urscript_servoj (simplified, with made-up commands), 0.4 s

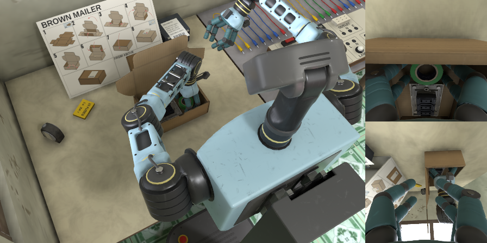R joints 59 43 -49 67 104 -88 -163, 562 -207 198, -3 69 -73, -100 0 4, 34, tips 18 -25 131, 19 25 131, -19 25 131, -19 -26 131. L joints 60 -4 -80 56 58 -83 60, 484 -58 19, 0 0 -100, -100 -1 0, 60, tips 19 38 131, 19 -38 131, -19 -38 131, -19 38 131. Torso joints 757. Base. Camera -136 338 1098, 43 -27 -86, -48 -88 3
right: servoj([1.0376, 0.7491, -0.8544, 1.1701, 1.8227, -1.5287, -2.8495])
right: rq_move(177)
right: set_thumb([0.018, -0.025, 0.131])
right: set_index([0.019, 0.025, 0.131])
right: set_middle([-0.019, 0.025, 0.131])
right: set_ring([-0.019, -0.026, 0.131])
left: servoj([1.0431, -0.0739, -1.3915, 0.9740, 1.0125, -1.4461, 1.0488])
left: rq_move(118)
left: set_thumb([0.019, 0.038, 0.131])
left: set_index([0.019, -0.038, 0.131])
left: set_middle([-0.019, -0.038, 0.131])
left: set_ring([-0.019, 0.038, 0.131])
set_torso([0.757])
set_base([0.000, 0.000, 0.0000])

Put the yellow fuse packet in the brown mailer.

left: servoj([1.1099, -0.0090, -1.3677, 1.1207, 1.0654, -1.5437, 1.1024])
left: rq_move(117)
left: set_thumb([0.019, 0.039, 0.131])
left: set_middle([-0.019, -0.039, 0.131])
set_base([0.000, 0.000, -0.0001])
